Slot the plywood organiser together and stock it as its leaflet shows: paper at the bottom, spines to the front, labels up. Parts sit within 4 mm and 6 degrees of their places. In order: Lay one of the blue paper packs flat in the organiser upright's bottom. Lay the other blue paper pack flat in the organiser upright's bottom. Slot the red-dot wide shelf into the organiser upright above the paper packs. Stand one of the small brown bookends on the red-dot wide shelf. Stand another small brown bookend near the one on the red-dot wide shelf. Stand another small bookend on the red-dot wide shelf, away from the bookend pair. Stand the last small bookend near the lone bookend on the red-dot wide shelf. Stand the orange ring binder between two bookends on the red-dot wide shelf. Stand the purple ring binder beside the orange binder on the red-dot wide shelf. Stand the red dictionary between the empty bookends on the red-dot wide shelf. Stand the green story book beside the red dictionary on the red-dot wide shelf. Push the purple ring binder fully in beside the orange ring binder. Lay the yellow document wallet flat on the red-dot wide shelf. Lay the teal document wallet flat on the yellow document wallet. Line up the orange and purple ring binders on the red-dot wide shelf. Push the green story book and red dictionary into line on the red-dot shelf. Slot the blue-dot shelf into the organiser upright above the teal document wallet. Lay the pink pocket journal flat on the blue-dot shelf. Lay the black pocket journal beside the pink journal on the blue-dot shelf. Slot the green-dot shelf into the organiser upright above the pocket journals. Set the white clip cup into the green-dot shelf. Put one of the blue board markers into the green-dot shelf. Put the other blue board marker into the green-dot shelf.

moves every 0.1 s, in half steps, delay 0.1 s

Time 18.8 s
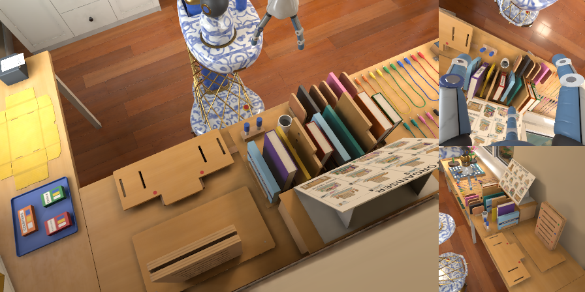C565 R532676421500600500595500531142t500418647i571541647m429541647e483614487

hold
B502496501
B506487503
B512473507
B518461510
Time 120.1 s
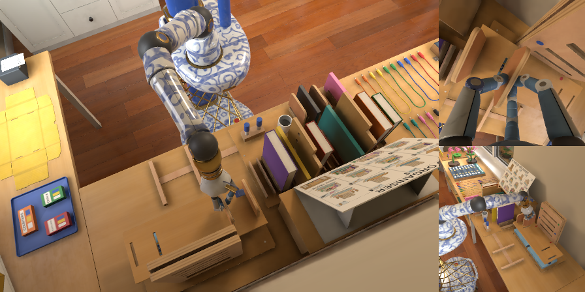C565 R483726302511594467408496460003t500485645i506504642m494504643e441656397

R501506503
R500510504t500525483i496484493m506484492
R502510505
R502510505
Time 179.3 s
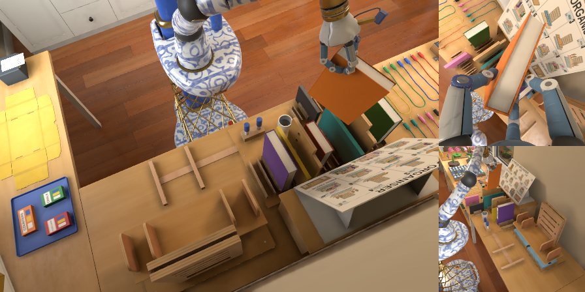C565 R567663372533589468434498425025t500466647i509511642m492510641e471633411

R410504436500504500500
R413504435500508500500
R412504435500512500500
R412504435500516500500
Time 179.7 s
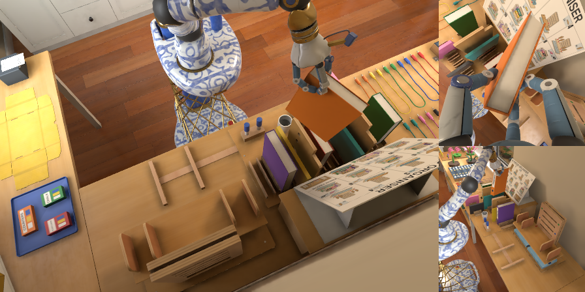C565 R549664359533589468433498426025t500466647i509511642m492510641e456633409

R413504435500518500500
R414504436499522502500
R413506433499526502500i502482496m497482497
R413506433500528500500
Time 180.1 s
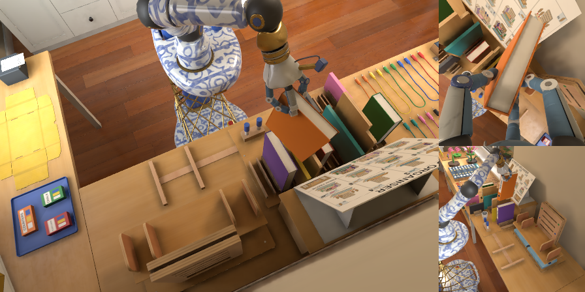C565 R530666345528589464424498435025t500466647i509511642m492510641e446634408

R415508434498530499500
R416508432498530499500
R418510433498524499500
R417514430500518500500
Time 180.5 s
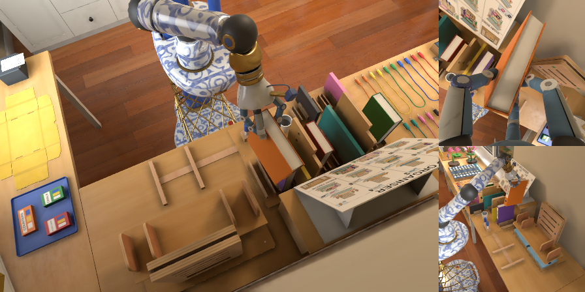C565 R512668330520589459412498452025t500466647i509511642m491510641e440635408

R419520431
R429530433
R459554437497500501500
R495574446
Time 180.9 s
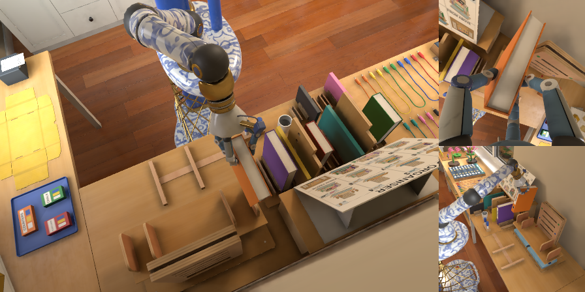C565 R495673316517589458409498459025t500466647i509511642m492510641e436641404

R517584464
R519582480
R514568493
R509550499
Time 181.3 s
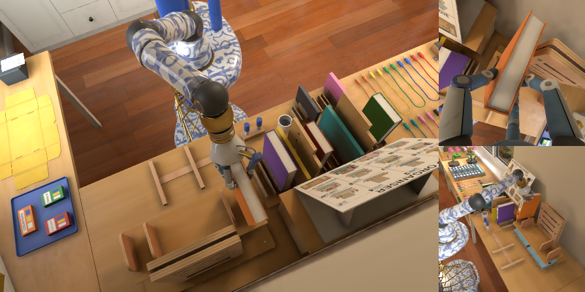C565 R496690307516589457409497459025t500466647i509511642m491510641e436648397

R505526504i503482496m497483496
hold
hold
hold
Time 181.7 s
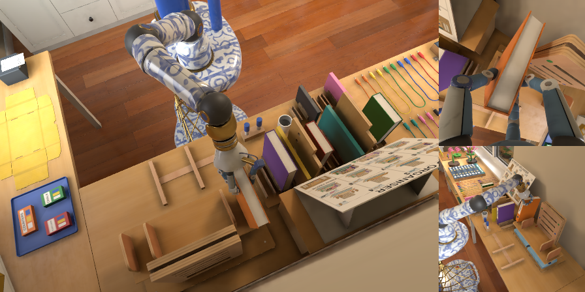C565 R497697307516589457409497459025t500466647i509511642m491510641e435649396

hold
hold
R499504502
R500510504
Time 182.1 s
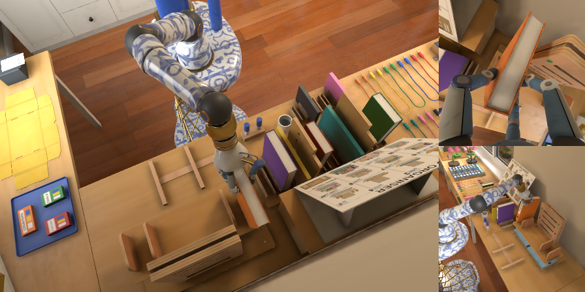C565 R497697307516589457409497459025t500466647i509511642m491510641e435649396

R500514506
R498514506
R497514507
R499512508
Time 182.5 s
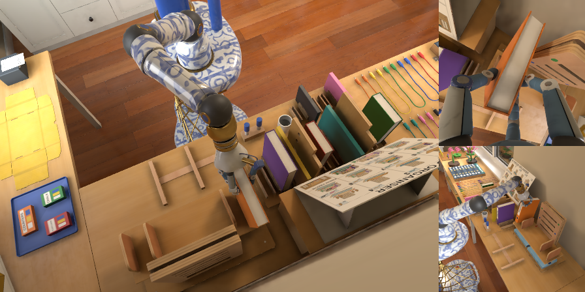C565 R497701308516589457409497459025t500466647i509511642m491510641e433650397

R496510514494500498500
R492508518491500496500
R489508521489500495500
R491508522489500495500
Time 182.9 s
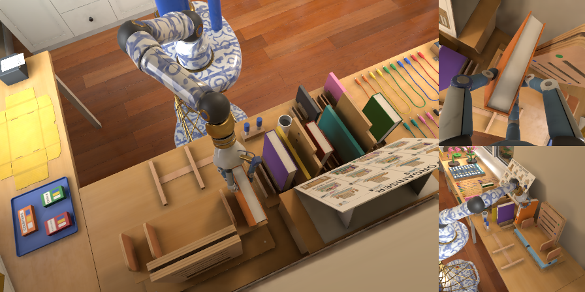C565 R495704311518587453409496459025t500466647i509511642m491510641e430648399

R491508522490500493500
R491508520490500493500
R491508520489500495500
R491508520489500495500
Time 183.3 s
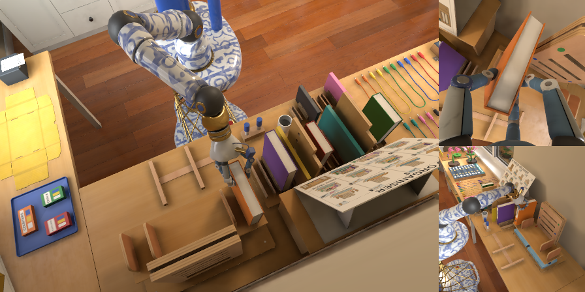C565 R494706315521582446409497460025t500466647i509511642m491510641e424645405

R491508520489500495500
R492508518492500494500
R495504513
R498500506498498499500
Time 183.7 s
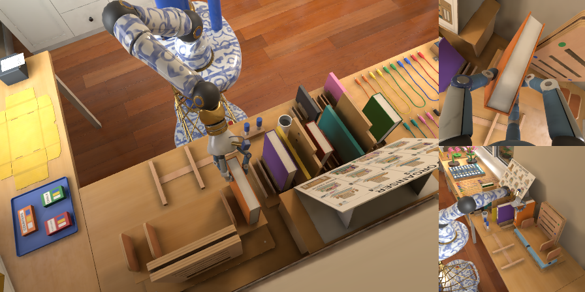C565 R492708318523577441408497460025t500466647i509511642m491510641e420641410

hold
hold
hold
R500500500
R500502500
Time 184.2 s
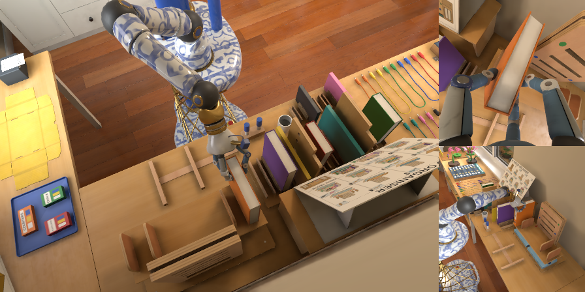C565 R492708319523577441409497459025t500466647i509511642m491510641e420641411

R500504500
R499506502
R499508502
R500498500
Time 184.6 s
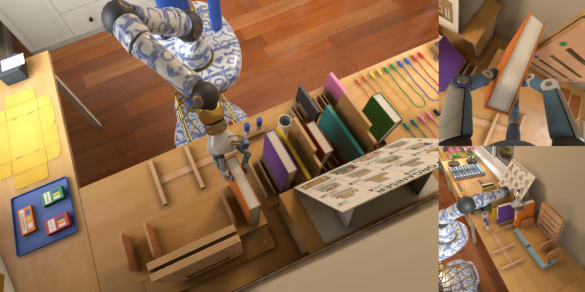C565 R492708319524577440409497459025t500466647i510511642m492510641e420641411

hold
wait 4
R500500500t500521492i500489497m499490498
Rt500505499i500497500m500497500
Rt500499500i501500500m499500500
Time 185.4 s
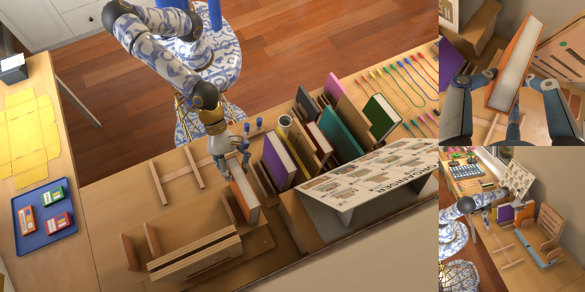C565 R492708318524577441409497459025t500466647i509511642m492511641e420641411

Rt500499500i502501500m498501500
Rt500499499i503501500m497501500
Rt500499500m497501501
Rt500494500i512504503m487505503
Rt500491500i523509504m479508505
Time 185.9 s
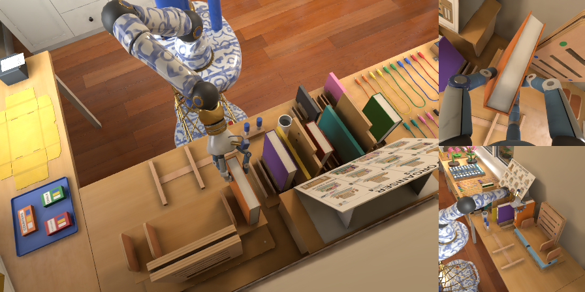C565 R492708318524577441409497459031t500462647i511513642m490512641e420641411

Rt500494500i521507504m480507504
Rt500499500
Rt500503500i505501501m493502501
Rt500504500
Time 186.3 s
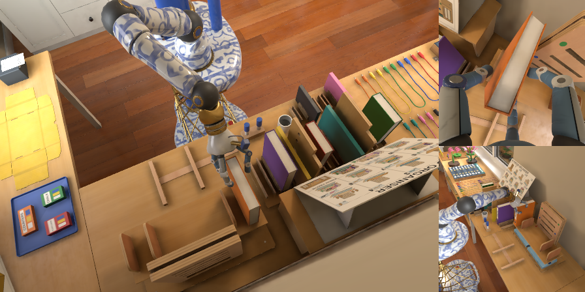C565 R492708318524577441409497459063t500455647i533520646m469519646e420641411

Rt500504500
Rt500502500
Rm499500500
R498494506
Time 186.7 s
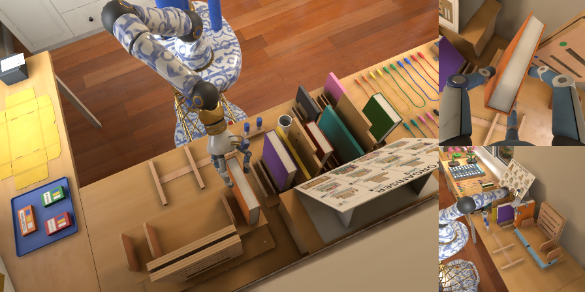C565 R492708318524577441409497459063t500460647i534520647m466520646e420641411

R495480517
R489464530
R488456538
R498460545502502501500t500501500
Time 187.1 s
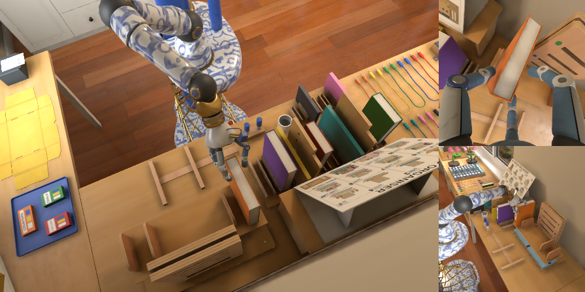C565 R491703323524577440409497459063t500460647i534520647m466520646e419639414

R523474553507502503500
R549492560512500503500
R570512556516500504500
R578528552517500505500
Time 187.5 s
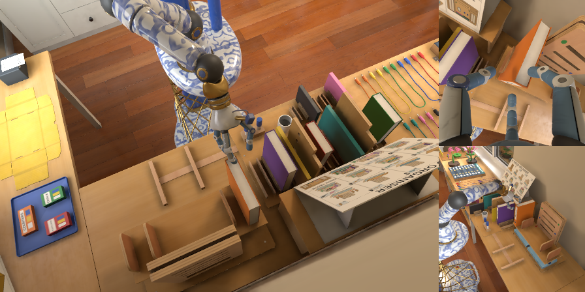C565 R495698333522579443408497460063t500460647i534520647m466520646e420633421

R574544551516500504500
R564554555512502503500
R555558560510502502500
R551556565508500501500
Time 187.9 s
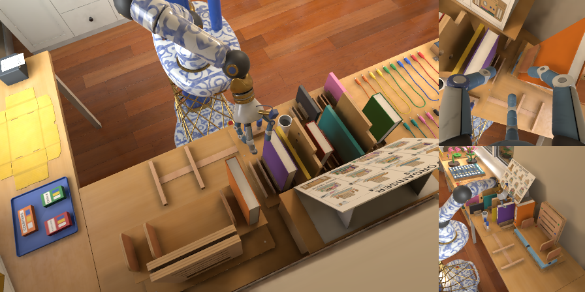C565 R511709346519586452408498461063t500461647i534520647m466520646e431632416

R546552565506498500500
R540546560506500500500
R530534547506500502500
R520522535
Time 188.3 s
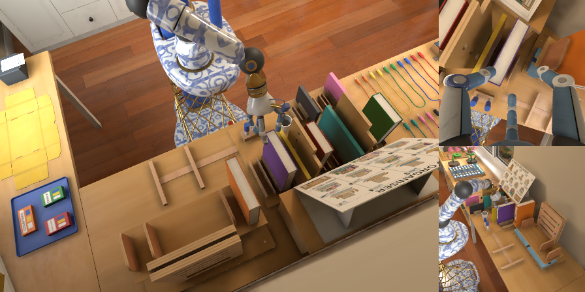C565 R521719359518588456408499461063t500461647i534520647m466520646e440630415

R510510517
hold
R500500500
hold
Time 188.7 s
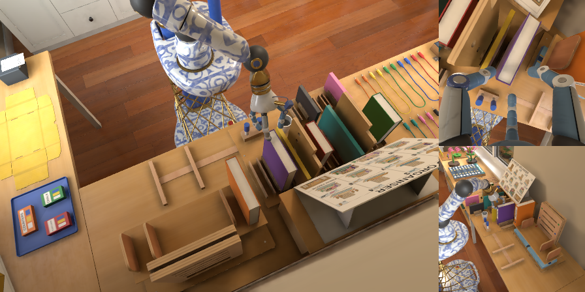C565 R522721362517588457408499461063t500461647i534520647m466520646e443630414

hold
R506520485
R509542473e513528460
R511552470
R509548473
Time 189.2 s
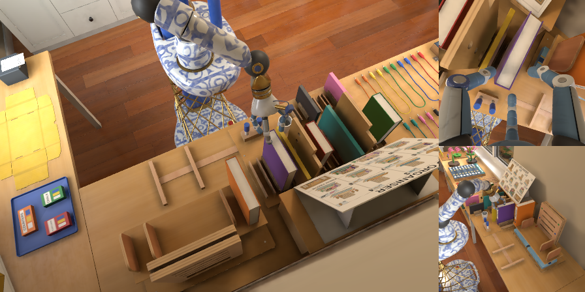C565 R523726359517589457408499461063t500461647i534520647m466520646e444633410

R509540480
R506532485
R501516492
R499504497
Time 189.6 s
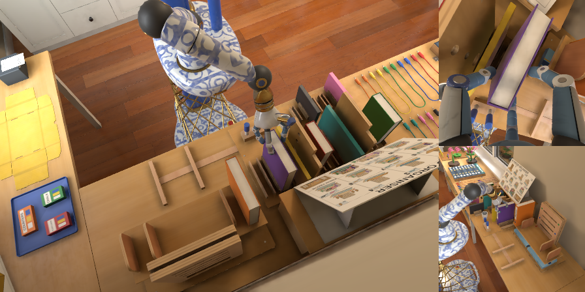C565 R525735355517589457408499461063t500461647i534520647m466520646e447638404

R500500500
Rt500503500i498498500m502499500
Rt500505500i496497500m504497500
Rt500505500i496497500
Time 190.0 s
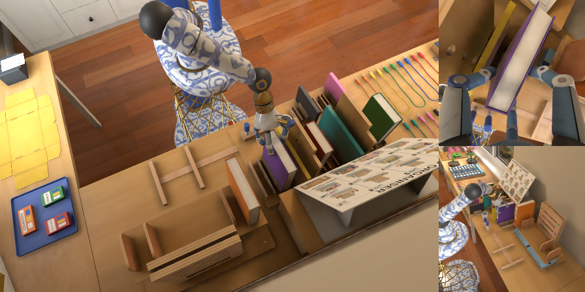C565 R525735354517589457408499461061t500462647i533519647m466520646e448638403

Rt500501500i499500500m500499500
Rt500506498i493496498m506496498
Rt500503500i498499500m501499500
Rt500501500i497498500m503498501
Rt500503499i497498499m503499500
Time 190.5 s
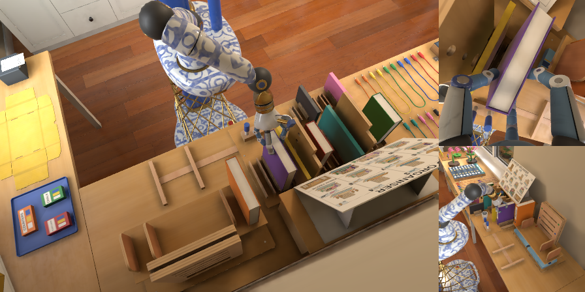C565 R525735354517588457408499461050t500467647i528517646m471516646e448638403

Rt500512496i485491495m514492495
Rt500520492i477486489m523487489
Rt500522491i477485488m522486488
Rt500524490i484485490m515486491
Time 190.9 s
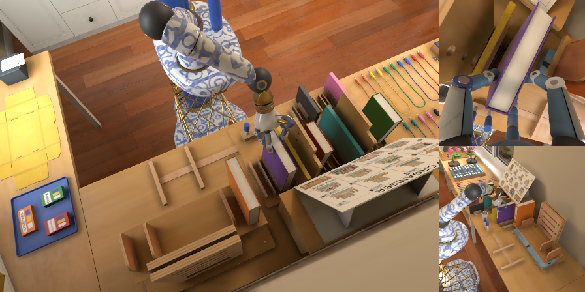C565 R525735354517589457408499461034t500469646i516514643m483514643e448638403

Rt500525489i491485493m508486494
Ri494484494m506486495
Rt500524490i494483494m505485495
hold
Rt500523491i495482494m504484495
R500498500
hold
R500494500t500524490i497482494m503484496
R500476500
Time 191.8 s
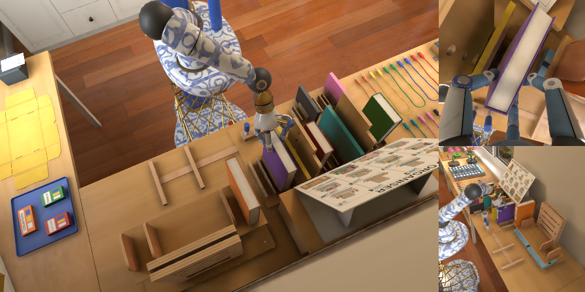C565 R525735354517589457408499460030t500468646i513513642m486513642e447638403

R500456500t500525489i498482494m501483495
R499442502
R499436502i498482494m499483496
R500442500
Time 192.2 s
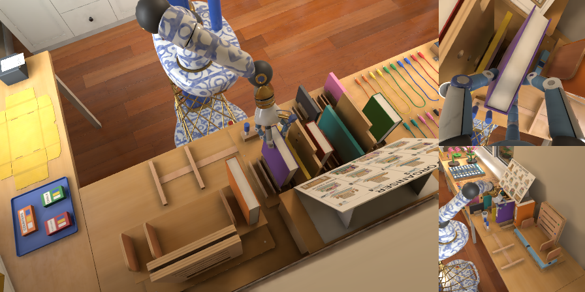C565 R525726355517589457408499460030t500467646i514512643m486512642e446636406

R500456500i499481494m498484497
R500476500
R500490500i500481495m497484498
hold
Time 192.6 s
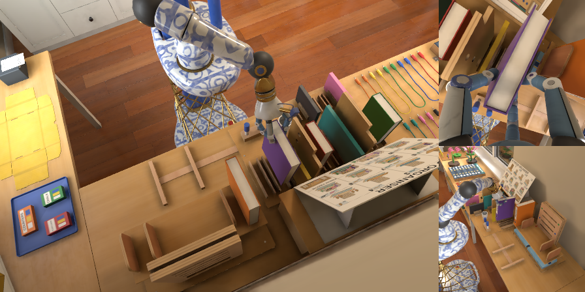C565 R525719354517589457408499461031t500467646i514512643m485511642e444633410

hold
hold
hold
R496470494
R493438486
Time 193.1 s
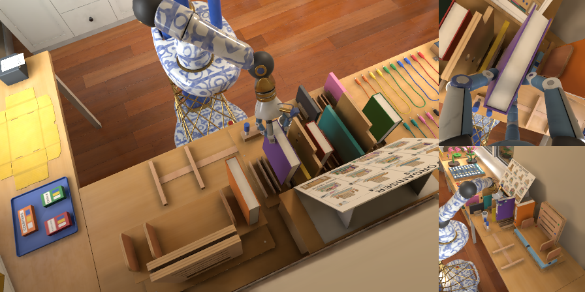C565 R525719354517589457408499461031t500466646i514511643m485511642e444633410

R488412482e479494513
R486400477
R483392473
R481390473
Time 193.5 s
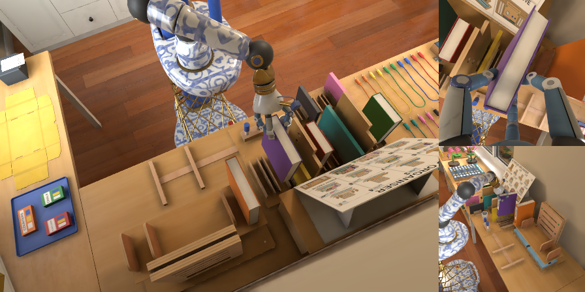C565 R523703351517589457408499460031t500466646i514511643m485511643e441632412

R479390474
R477390473
R473392471t500527488i501482494
R467394471
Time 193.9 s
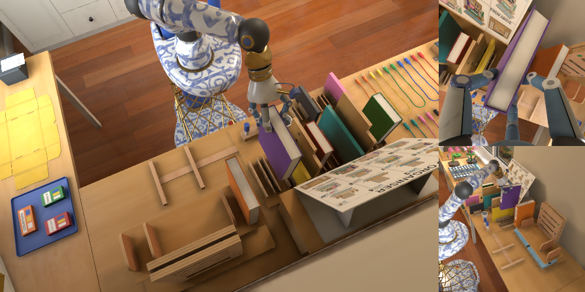C565 R519680345518589458408499460031t500466646i514511643m485511643e439630415

R462396471
R456400471
R446406468
R436412466
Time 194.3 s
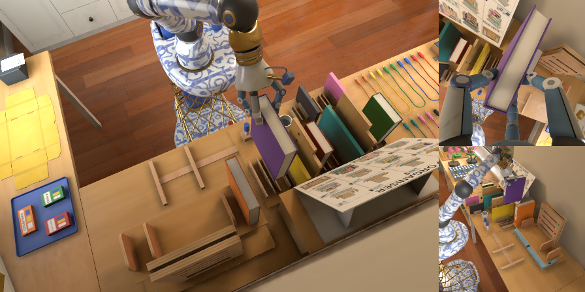C565 R511659339518589458408499460031t500466646i514511643m485511643e441630415

R423426465497500501500
R413444465
R401472467
R398502468
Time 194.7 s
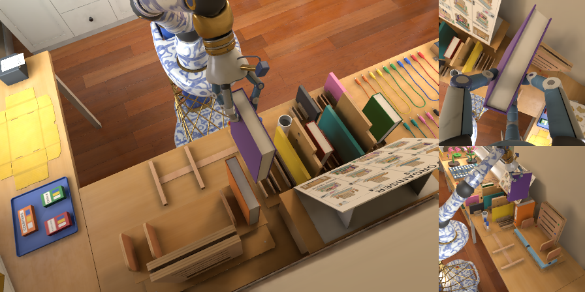C565 R496643332518589458409499460031t500466646i514511643m485511643e443631413

R405536473
R420564479
R445586487
R469598496
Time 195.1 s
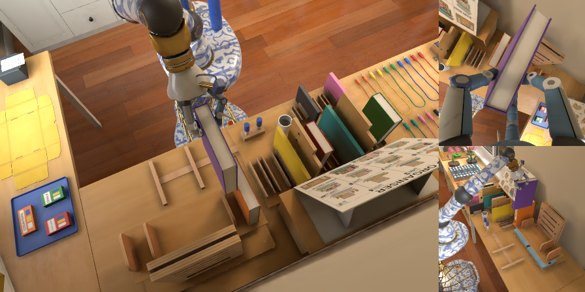C565 R476650326517589457408499460031t500466646i514511643m485511643e430633415

R497602503
R514594508
R523574512
R521550511
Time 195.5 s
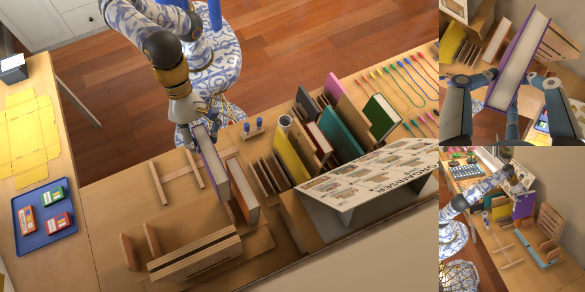C565 R474671326517589457408499460031t500466646i514511643m485511642e418636417

R512524507
hold
hold
hold
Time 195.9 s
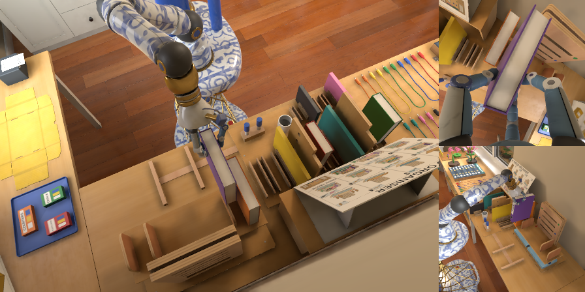C565 R477679327517589457408499460031t500466646i514511643m485511643e417637418

hold
R502500501
R503502503
R505506504
R505506504
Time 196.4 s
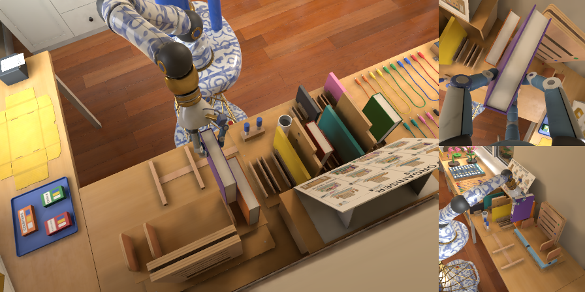C565 R477679327517589457408499460031t500466646i514511643m485511643e417637418

R505506504
R503506503499500497500
R503508503
R501510503
